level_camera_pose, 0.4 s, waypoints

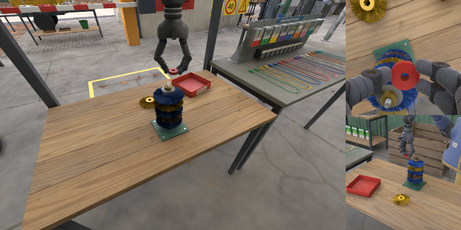R 0 255 564, 0 100 0, 100 0 8, 32, tips 0 -28 176, 15 25 178, -15 28 178. Camera 535, 0 68 73, 100 0 0
R500564391500600500600500508032t500500500i500500500m500500500

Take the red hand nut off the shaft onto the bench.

R504580404500600500588500452016t500509498i500496499m500490497
